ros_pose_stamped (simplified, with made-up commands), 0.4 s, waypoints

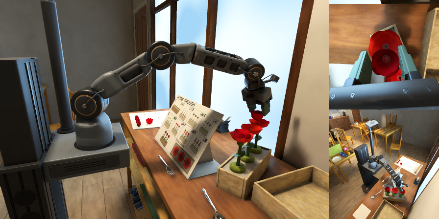R 712 -171 274, 44 10 -89, 22 -98 0, 49. Base. Camera 86 -757 500, 32 90 -28, 94 -34 0
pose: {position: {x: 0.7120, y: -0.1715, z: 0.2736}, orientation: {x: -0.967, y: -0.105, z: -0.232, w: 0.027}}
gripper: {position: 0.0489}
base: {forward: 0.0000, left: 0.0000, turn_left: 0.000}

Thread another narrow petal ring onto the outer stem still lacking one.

pose: {position: {x: 0.7331, y: -0.1659, z: 0.2629}, orientation: {x: -0.967, y: -0.105, z: -0.231, w: 0.027}}
gripper: {position: 0.0394}
base: {forward: 0.0002, left: 0.0000, turn_left: 0.000}
